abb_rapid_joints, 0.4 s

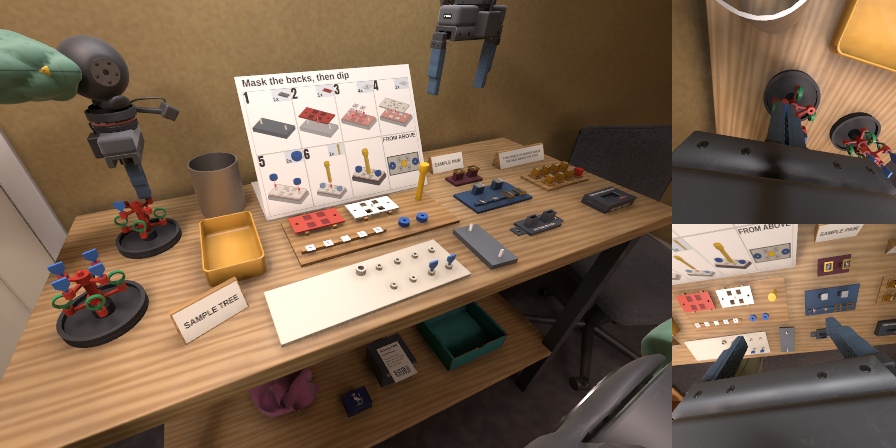R joints -2 113 22 110 -62 99 -153, 575 -547 265, 0 0 -100, 0 -100 0, 110. L joints 117 28 -109 99 -68 81 -29, 761 27 100, 0 1 -100, -100 8 0, 2. Torso joints 475. Camera 137 -46 391, 71 -39 -58, -48 -88 0
T_ROB_R: MoveAbsJ [-2.4,112.6,22.0,109.9,-62.1,98.8,-153.0], vmax, fine, tool0;
T_ROB_R: g_MoveTo 110.0;
T_ROB_L: MoveAbsJ [116.5,28.2,-108.7,99.4,-68.1,81.3,-29.1], vmax, fine, tool0;
T_ROB_L: g_MoveTo 1.8;
Set_torso [475.5];

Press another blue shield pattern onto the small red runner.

T_ROB_R: MoveAbsJ [-2.2,112.5,21.9,110.0,-62.2,99.0,-152.9], vmax, fine, tool0;
T_ROB_L: MoveAbsJ [116.8,28.3,-108.4,99.3,-67.9,81.7,-29.1], vmax, fine, tool0;
T_ROB_L: g_MoveTo 0.0;
